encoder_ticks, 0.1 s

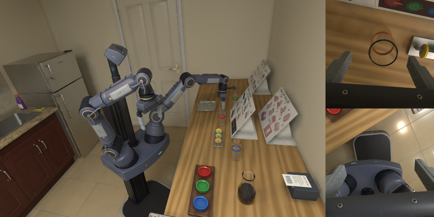R joints -29 13 13 66 -19 114 35, 359 -115 505, 0 0 -100, 0 -100 0, 110. L joints 40 35 -29 55 6 76 -32, 353 682 200, 0 1 -100, 50 -87 -1, 89. Torso joints 569. Base. Camera 952 -629 991, -62 62 -48, 75 64 -13
1724,2192,2194,2801,1827,3344,2451,110,2498,2443,1721,2668,2122,2910,1685,89,569,0,0,2048

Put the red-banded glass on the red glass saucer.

1723,2192,2194,2801,1827,3344,2451,110,2490,2442,1722,2727,2120,2853,1687,89,569,0,0,2048
